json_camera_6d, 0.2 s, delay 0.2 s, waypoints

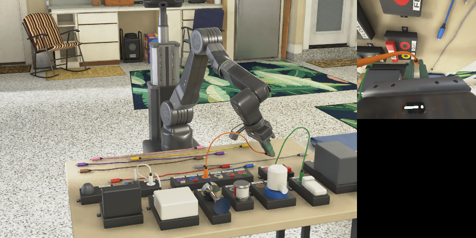R 325 117 1726, 47 76 46, -42 -27 87, 13. Base. Camera 710, -1 -95 -30
{"arm": {"position": [0.325, 0.117, 1.726], "rotation": [-0.779, 0.598, -0.192, -0.418, -0.265, 0.869], "gripper": 0.013}, "base": [0.000, 0.000, 0.000]}

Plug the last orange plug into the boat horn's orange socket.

{"arm": {"position": [0.246, 0.117, 1.650], "rotation": [-0.925, 0.219, -0.311, -0.364, -0.272, 0.891], "gripper": 0.000}, "base": [0.000, 0.000, 0.000]}
